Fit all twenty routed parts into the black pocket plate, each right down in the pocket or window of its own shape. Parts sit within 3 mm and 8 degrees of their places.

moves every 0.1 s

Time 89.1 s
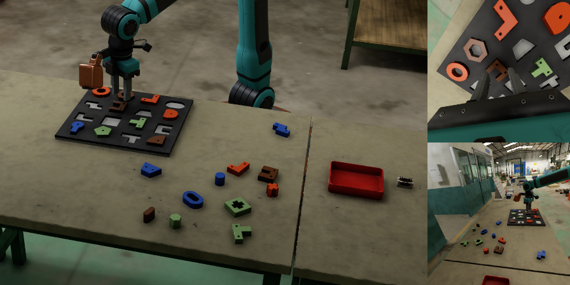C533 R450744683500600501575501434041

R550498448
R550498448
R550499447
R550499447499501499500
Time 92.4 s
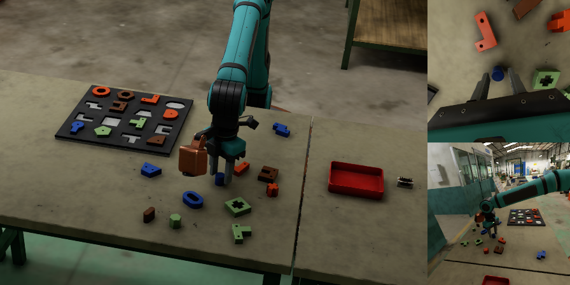C533 R522753602500600500572500430041

hold
hold
R500498501500500500460
hold
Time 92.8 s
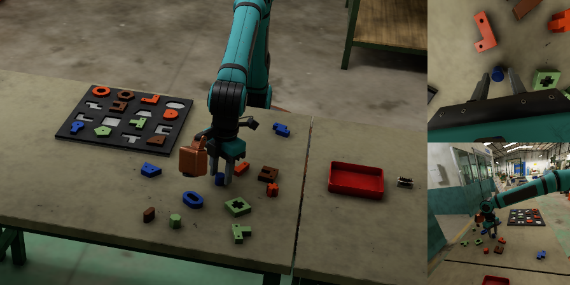C533 R522753602500600500572500430039

hold
hold
R500495501
R500489501
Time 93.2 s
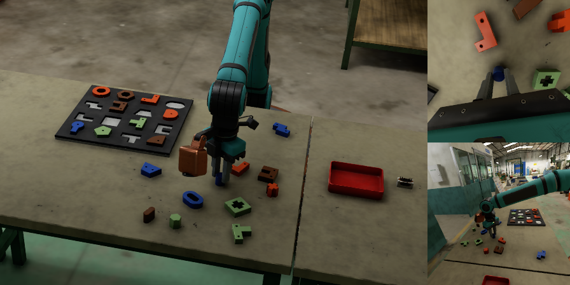C533 R522753602500600500572500430025

R497480505
R490471512
R479468524
R468470536
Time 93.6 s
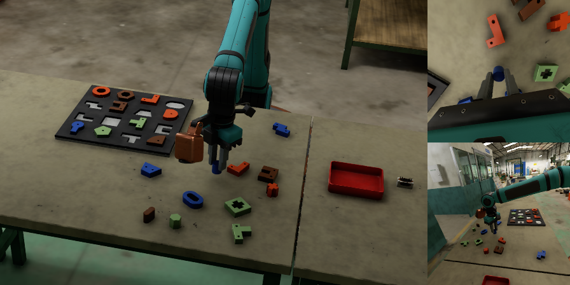C533 R518744607500600500572500430025

R459477546
R454484551
R452490554
R451495554
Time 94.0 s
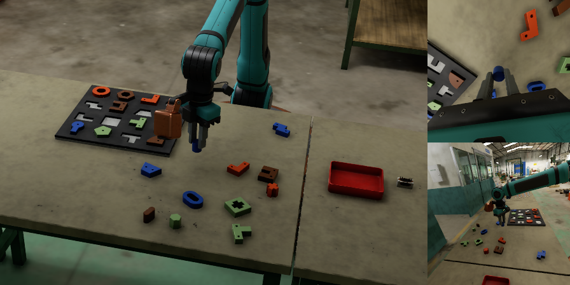C533 R504740623500600499572499430025

R451497555
R451498555
R451499555
R451498555
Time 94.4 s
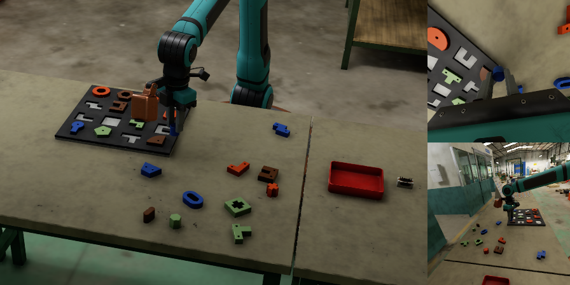C533 R488740640500600499572499430025

R451499555
R451498556
R451499555
R451499555
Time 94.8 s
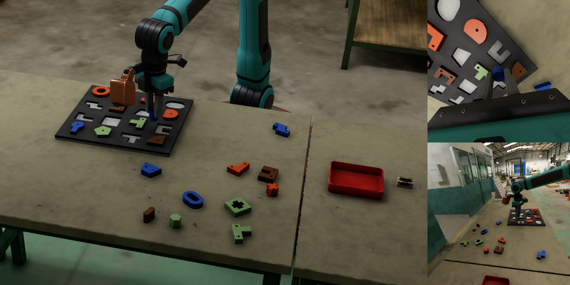C533 R472740658500600499572499430025

R451499555
R451498555
R451498555
R451499555
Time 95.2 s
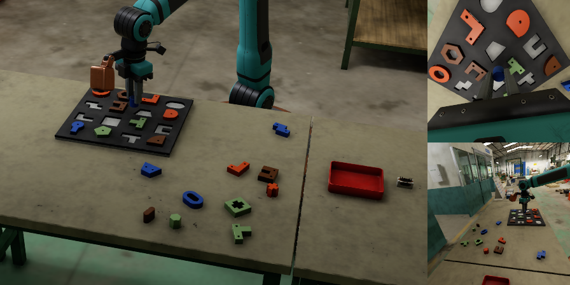C533 R457740675500600499572499430025

R450499555
R450498555
R452499554
R454501552
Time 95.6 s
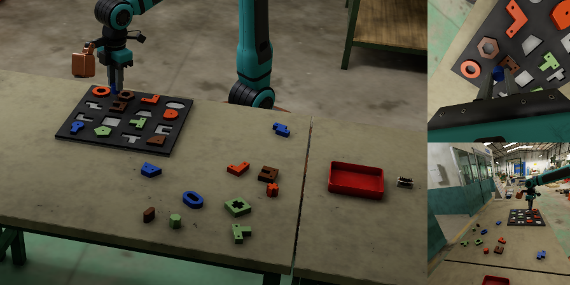C533 R441740692500600499572499430025

R459505546
R466509538
R476511527
R486513516
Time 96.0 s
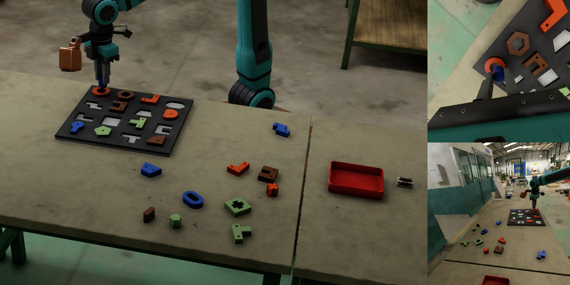C533 R431743704500600499572499430025

R494510508
hold
R500502502
R501500501
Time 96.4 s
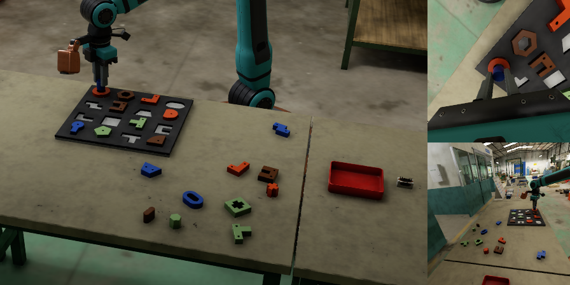C533 R430745705500600500572500430025

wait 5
R502498500
hold
hold
hold
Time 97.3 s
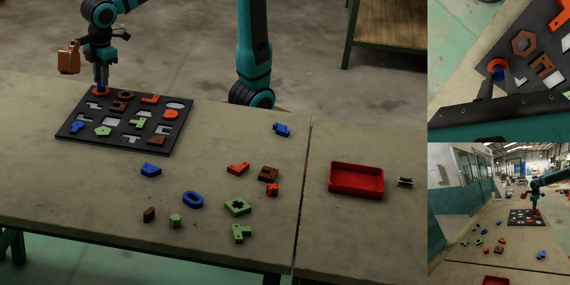C533 R430745705500600500572500430025

hold
R501499502
R502501502
R502503502
R502505502
R501506501
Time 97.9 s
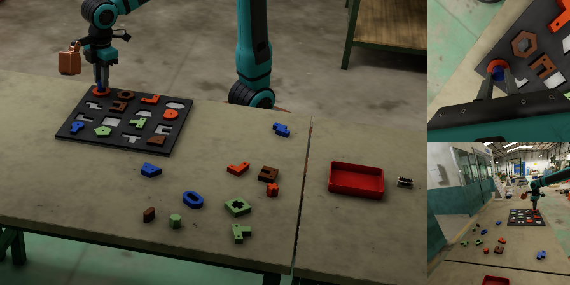C533 R430746705500600500572500430025

R501506501
R500506501
R501508501
R501499501
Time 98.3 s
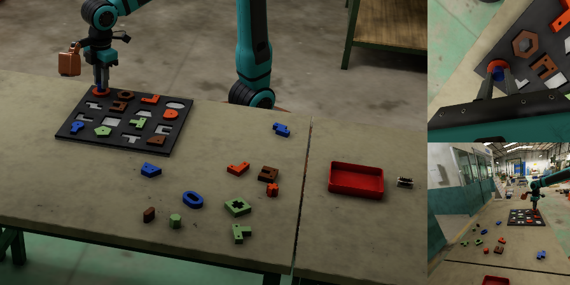C533 R430747705500600499572500430025

hold
R501493501
hold
hold
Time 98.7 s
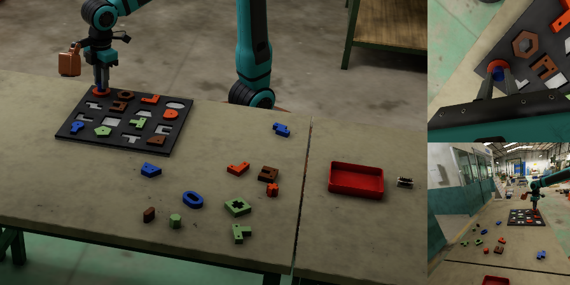C533 R430747705500600500572500430025

hold
hold
hold
R501497500
R500497500
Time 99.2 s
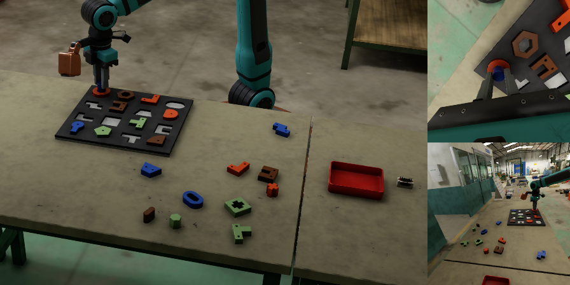C533 R430747705500600500572500430025

R500497499
R499499499
R500502500
R500504501
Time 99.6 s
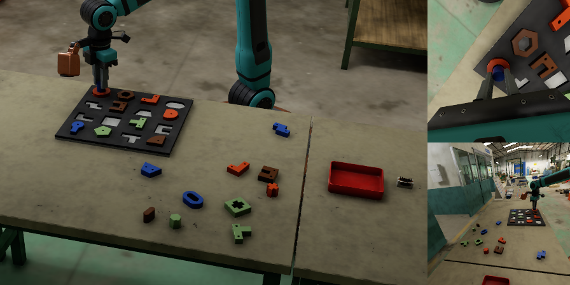C533 R430747705500600500572500430025

R501506501
R501508501
R500510500
R500510500
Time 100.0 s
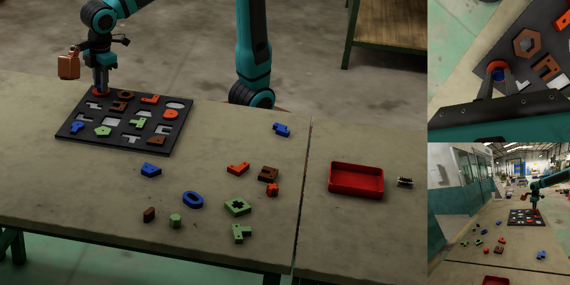C533 R430750705500600500572500430025

R501506501
R501505501
hold
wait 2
R501500501
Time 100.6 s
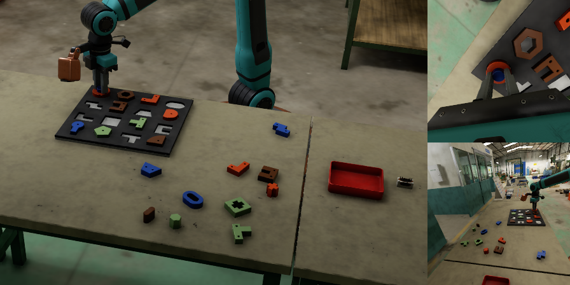C533 R430751705500600500572500430025

R501499501500500500510
R501499501500500500507
hold
hold
R501498501
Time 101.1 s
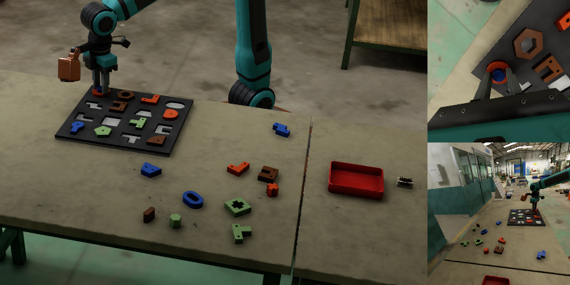C533 R430751705500600500572500430032

R501493501
R502488499500501500500
R509482488500505500500
R517479474500510500510
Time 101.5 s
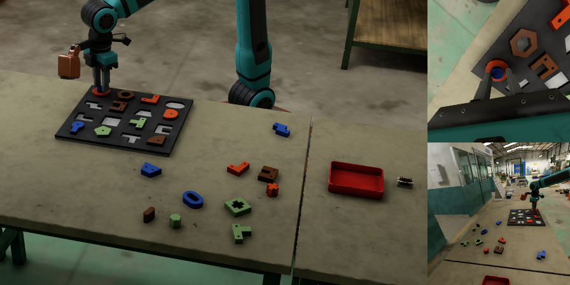C533 R431748703500600500570500428033

R527481459500516500500
R535487447500520500512
R539492441500522500500
R540496439500523500500
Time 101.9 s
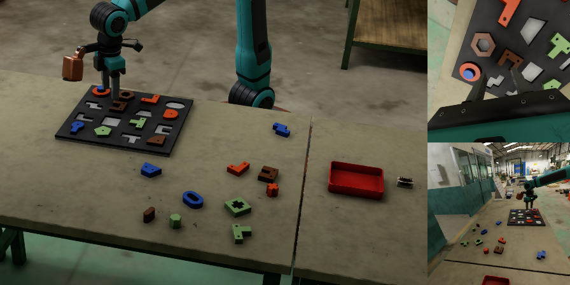C533 R441744686500600500553501415053

R541498438499524500500
R541498437499524500500
R542498437499524500500
R541499437499524500500
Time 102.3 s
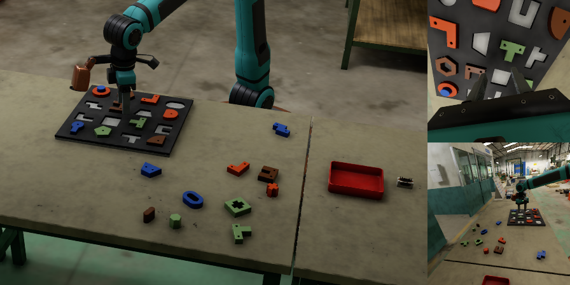C533 R453744666499600500529500404053

R541499438499524500500
R541499438499524499500
R541499438500523499500
R541499437500523499500
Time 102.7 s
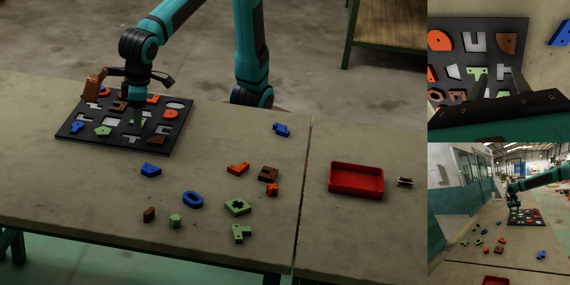C533 R466744646500600500502500400053

R541499437500524500500
R542499438499524500500
R542498438499524500500
R542499438499524500500
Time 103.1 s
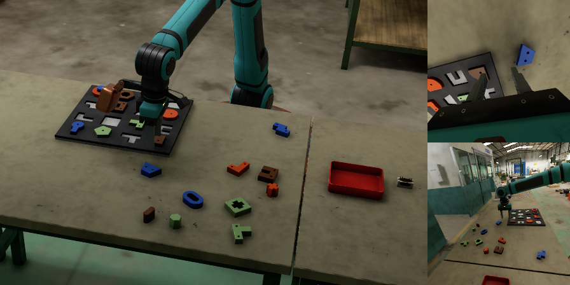C533 R478744625499600500476500403053

R541499437499524500500
R541499437500524500500
R541499437500523499500
R541499438500523499500
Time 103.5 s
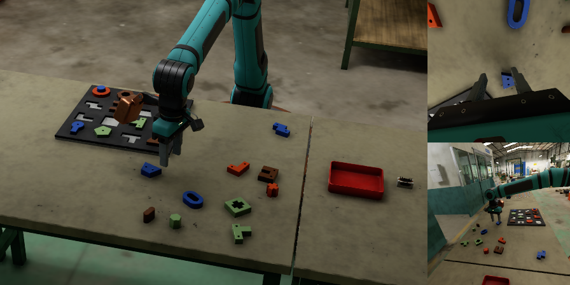C533 R491744605499600501451500413053

R540501440499522500500
R538502444499521500500
R533505452499519500500
R526508461500515499500
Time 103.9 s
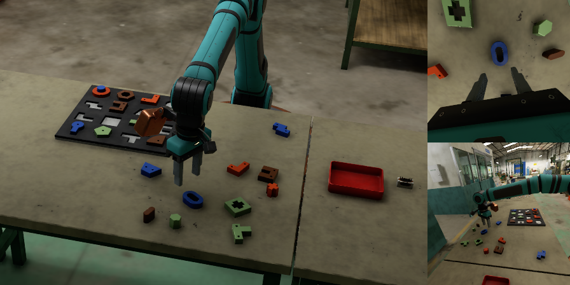C533 R502745587499600501432500426053

R518510474500510499500
R510511485499506500500
R505507494499503500500
hold
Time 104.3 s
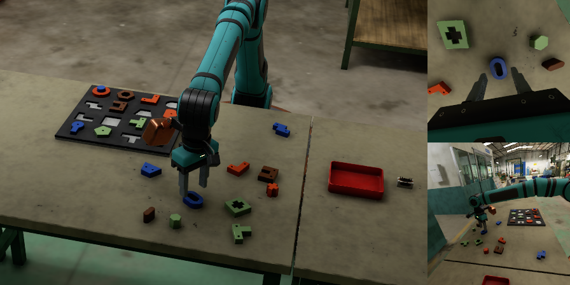C533 R505748582500600500427500431053

hold
hold
hold
R501503501
R501507501
